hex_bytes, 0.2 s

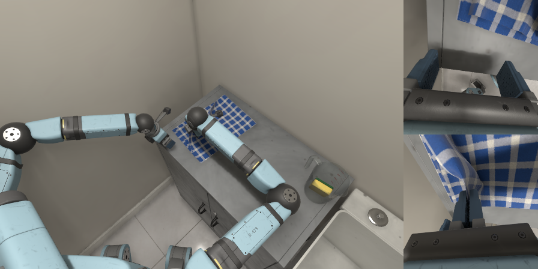R -94 860 584, -13 93 35, 53 36 -77, 3. L -240 898 569, 22 95 21, 68 0 -73, 94. Camera 1839, -7 84 54, 100 8 0

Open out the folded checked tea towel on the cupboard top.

8E795E6E486688C7F6F3C800800800800800800000
